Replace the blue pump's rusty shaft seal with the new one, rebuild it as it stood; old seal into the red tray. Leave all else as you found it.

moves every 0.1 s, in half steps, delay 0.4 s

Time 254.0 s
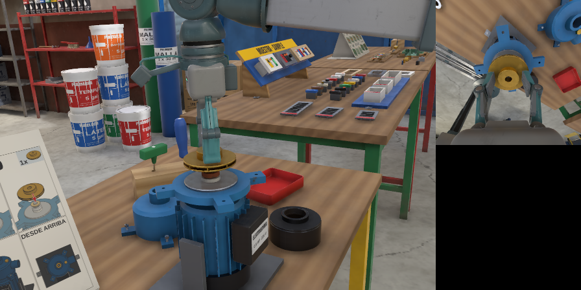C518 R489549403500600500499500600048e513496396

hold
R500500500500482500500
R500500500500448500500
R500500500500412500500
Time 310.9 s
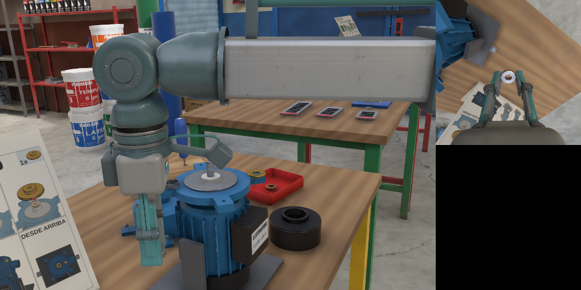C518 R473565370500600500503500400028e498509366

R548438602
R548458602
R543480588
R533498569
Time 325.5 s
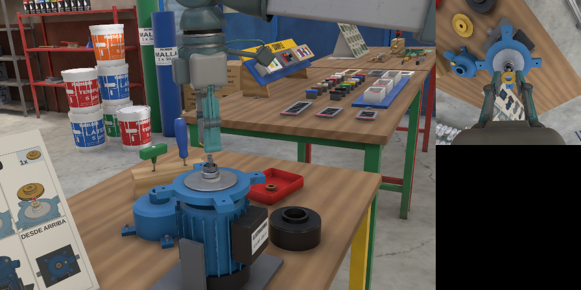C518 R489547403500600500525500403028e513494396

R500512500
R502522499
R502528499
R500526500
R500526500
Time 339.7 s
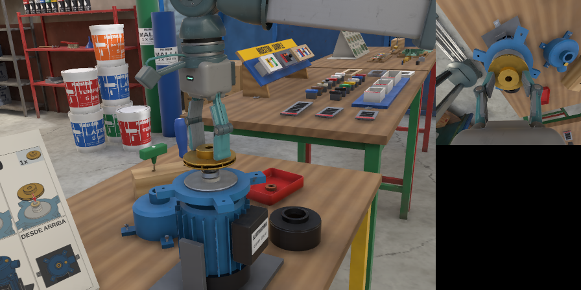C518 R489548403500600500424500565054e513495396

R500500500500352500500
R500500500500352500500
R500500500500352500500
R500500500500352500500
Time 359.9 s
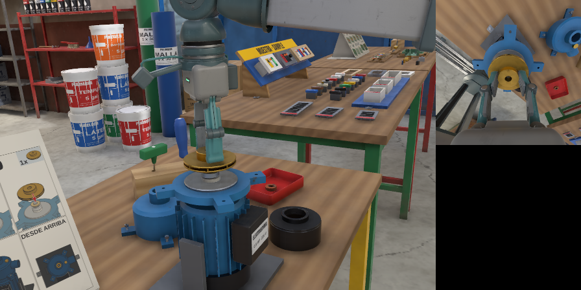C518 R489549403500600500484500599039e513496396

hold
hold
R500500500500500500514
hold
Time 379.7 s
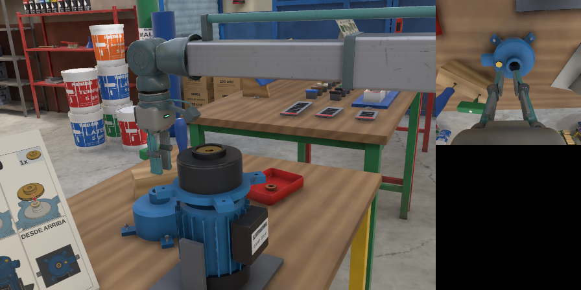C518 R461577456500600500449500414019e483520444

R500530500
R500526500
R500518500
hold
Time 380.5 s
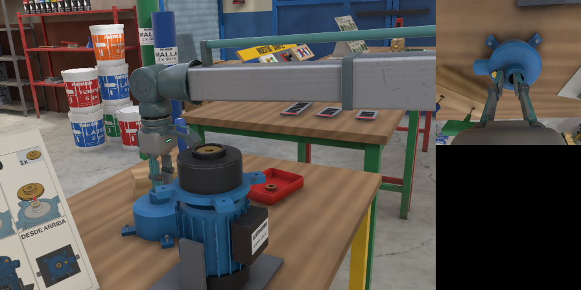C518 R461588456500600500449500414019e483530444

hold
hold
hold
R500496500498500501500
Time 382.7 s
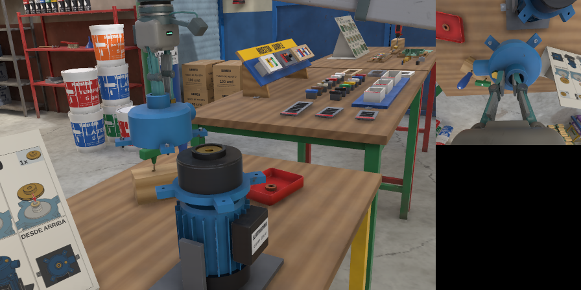C518 R468530443499600498450498414014e491478434

R571488388
R566490396
R559490407
R545492427
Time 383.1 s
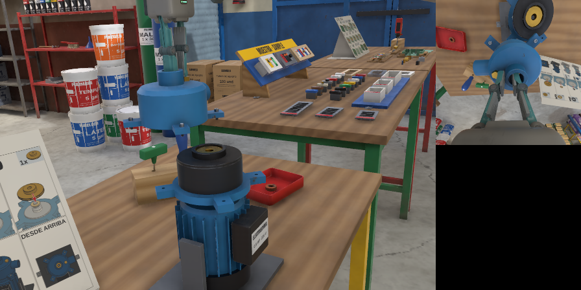C518 R479521427499600498450498414014e502471418

R533496446
R521496469
hold
hold
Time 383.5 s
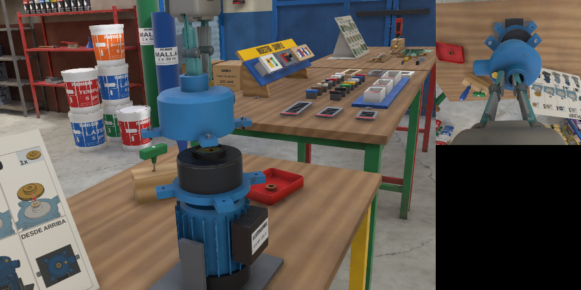C518 R489521411499600498450498414014e512471403

hold
hold
hold
hold
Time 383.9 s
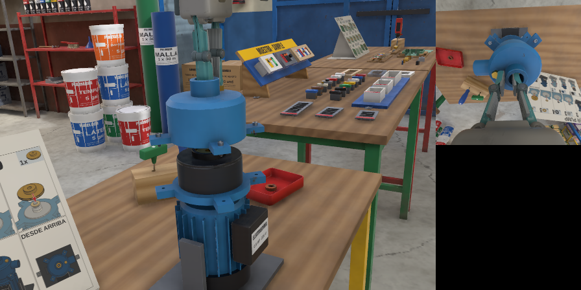C518 R491522407499600498450498414014e515472400

R503490498
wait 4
R502508499
R500524500
R500540500498498501500
R500544500
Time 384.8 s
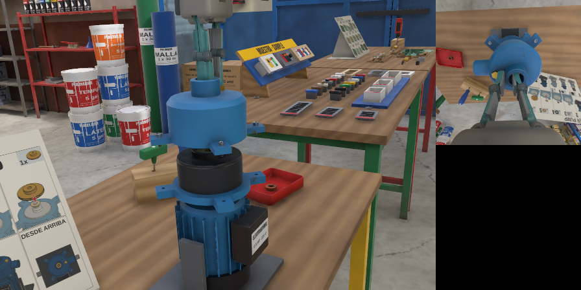C518 R491522407499600498450498414014e515472399

R502546499
R502546499
R502540499
R502532499
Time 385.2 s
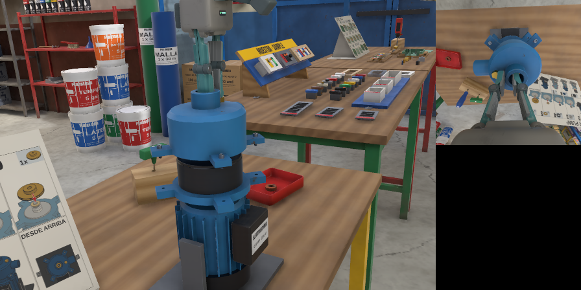C518 R491529407499600498450498413014e515478400

R502522499
R502512499
R500504500
hold
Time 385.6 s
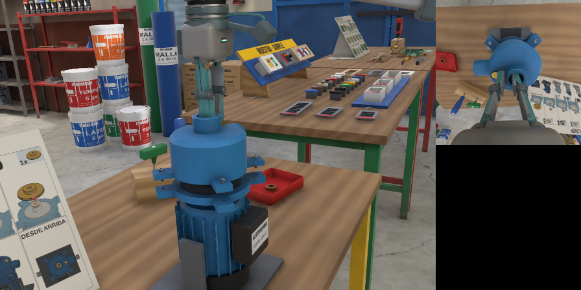C518 R491538407499600498450497413014e515486400

R501492497
hold
R504490495
R505490497
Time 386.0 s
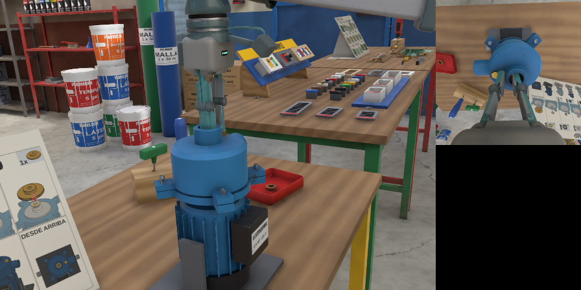C518 R491541407499600498450498413014e515488400

R506490499
R505490501
R506490503
R502490503
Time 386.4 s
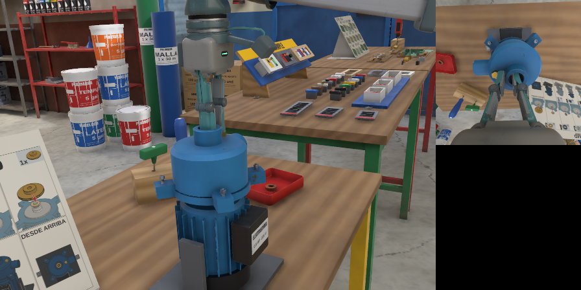C518 R491541406499600498450498413014e515488399

R500490504
R499490503
R498490501
R497490499
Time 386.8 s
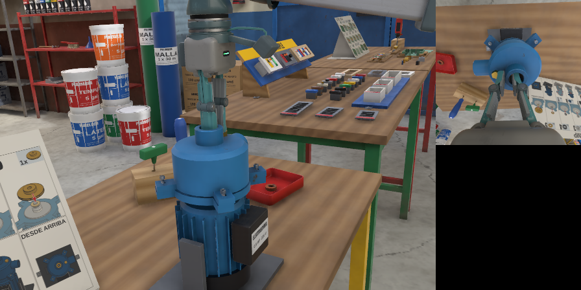C518 R492541407499600498450497413014e516488400

R498490497
hold
R501492495
hold
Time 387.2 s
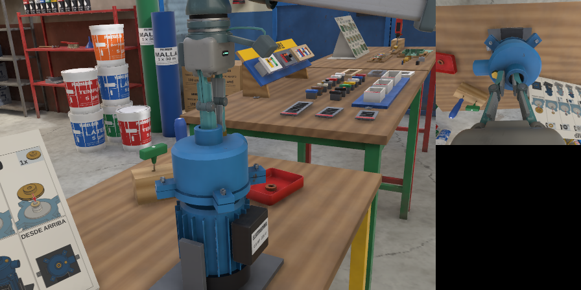C518 R491541407499600498450497413014e515488400

R504490495
R505490497
R504490500
R504490502
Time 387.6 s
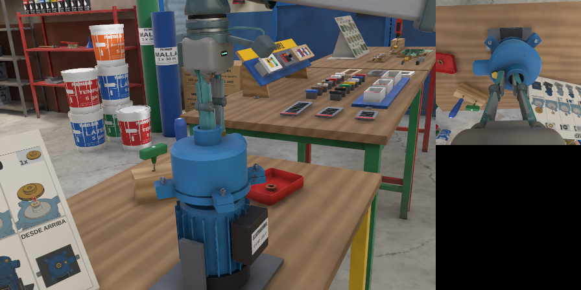C518 R491541406499600498450498413014e515488399

R501492502
hold
hold
hold
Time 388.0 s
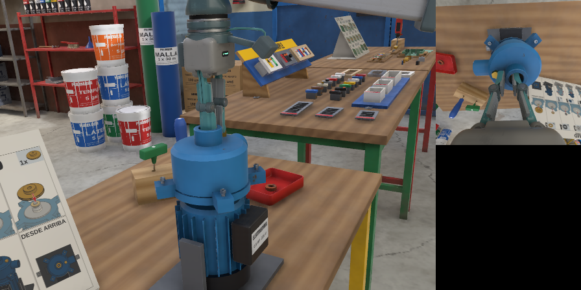C518 R491541406499600498450498413014e516488399

R502500499500500500510
R502500499500500500505
hold
hold
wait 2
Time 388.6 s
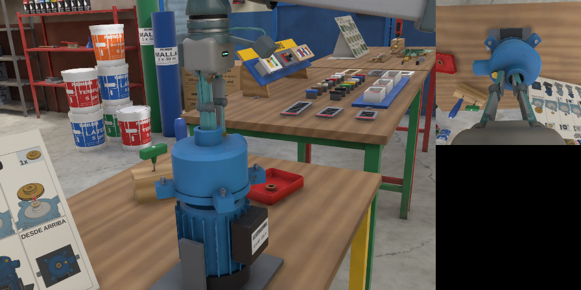C518 R491541407499600498450497413014e515489400

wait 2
R500502500
hold
R500502500
hold
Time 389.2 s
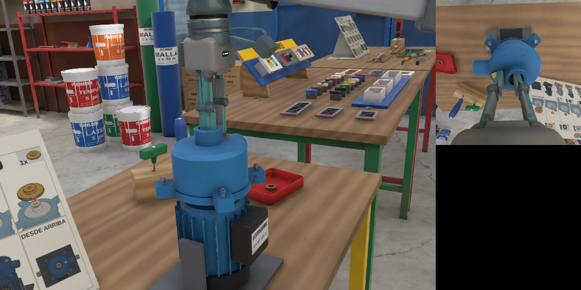C518 R491541406499600498450497413019e515489400

hold
R500478500
R497456506500504500503
R487446529501518502500
R473456560503534501505
R460480589504552502500
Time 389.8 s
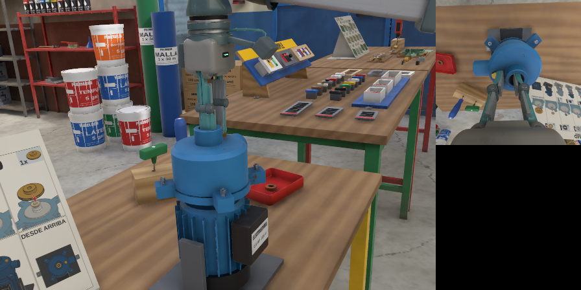C518 R491541407499600498450497413019e515488400

R450504608502562503504
R448520617503568505500
R446528620501570506503
R446530620501572506500
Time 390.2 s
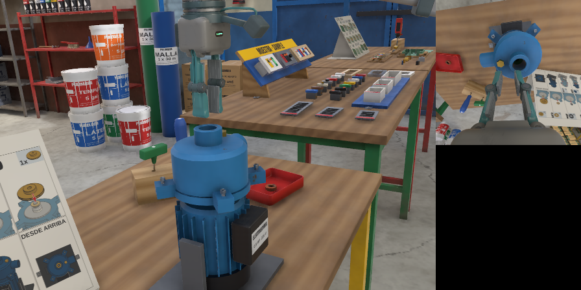C518 R488533414498600499437498423024e512482406

R446530620502572508504
R446530620502570508500
R447528619501570509503
R445528619499570510500
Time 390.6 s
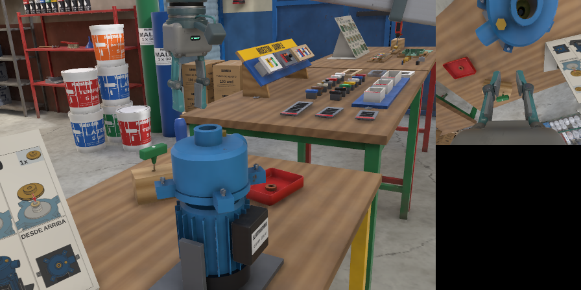C518 R479537435495600501411496454031e504485423

R445530619499570510503
R446532620498570508500
R446530620499570510504
R447530619497572511500
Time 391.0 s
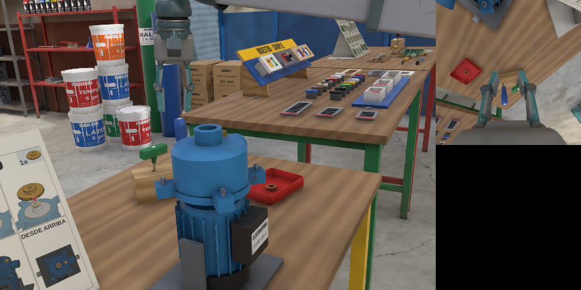C518 R469542455492600504400492494037e496489441

R447532615497570511500
R453544605496562509500
R461560588498550508500
R475580556499532505500
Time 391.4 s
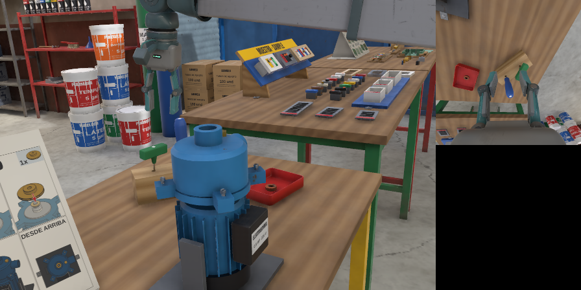C518 R460547475489599507407487535044e487494458

R488594528
R496586509501506502500
R500572500
R500542500
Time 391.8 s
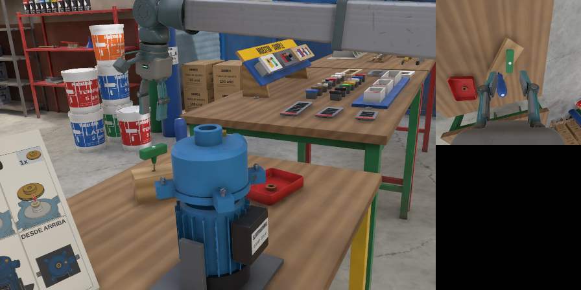C518 R453557491487599509424484563044e481503472

hold
R500506500
hold
hold
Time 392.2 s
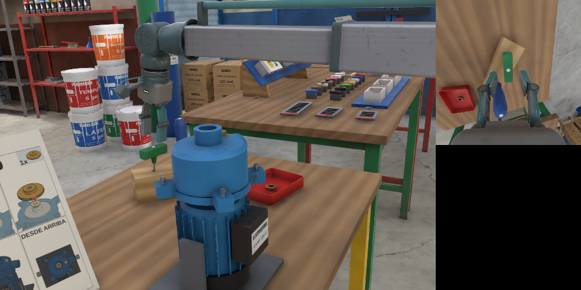C518 R452570492486599510426483565044e481514473

R497518502
R495538503
R491558505
R490564506
R491558505
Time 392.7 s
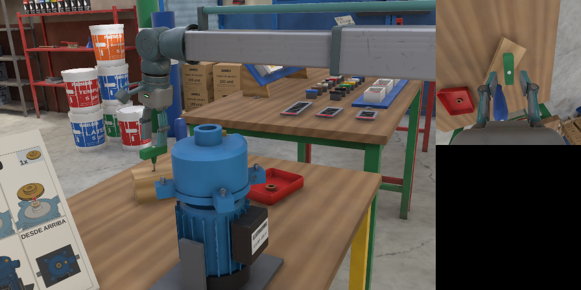C518 R452571492486599510425483565044e481515473

R493548504
R497528502
hold
R500504500
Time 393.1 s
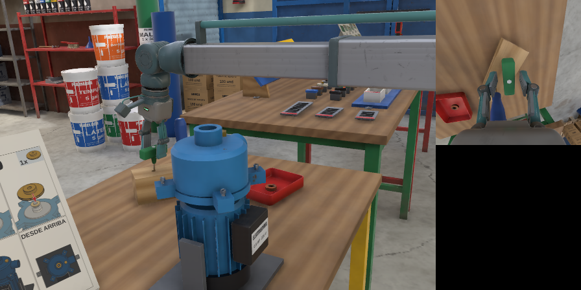C518 R451581493486599510425483565044e479524474

R500502500500500500475
hold
hold
hold
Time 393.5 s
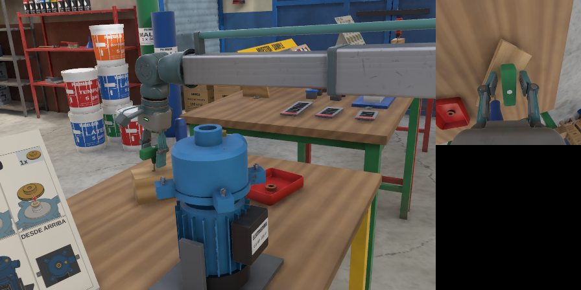C518 R450584493486599510425483565044e479528474

hold
hold
hold
hold
